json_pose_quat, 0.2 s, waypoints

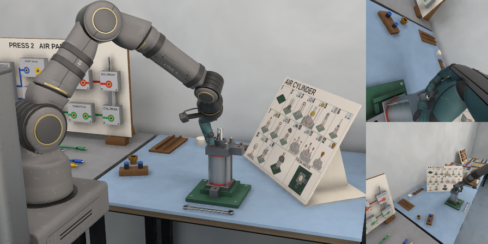R 476 -253 947, 8 -15 -98, 88 47 0, 10, tips 14 23 91, 15 55 91, 5 36 61. Base. Camera -854 -682 1414, 90 34 -27, 35 -94 -2
{"arm": {"position": [0.476, -0.253, 0.947], "rotation": [0.074, 0.511, 0.855, -0.045], "gripper": 0.010, "thumb": [0.014, 0.023, 0.091], "index": [0.015, 0.055, 0.091], "middle": [0.005, 0.036, 0.061]}, "base": [0.000, 0.000, 0.000]}

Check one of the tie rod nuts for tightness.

{"arm": {"position": [0.476, -0.253, 0.956], "gripper": 0.008, "thumb": [0.014, 0.024, 0.091], "middle": [0.005, 0.036, 0.062]}}
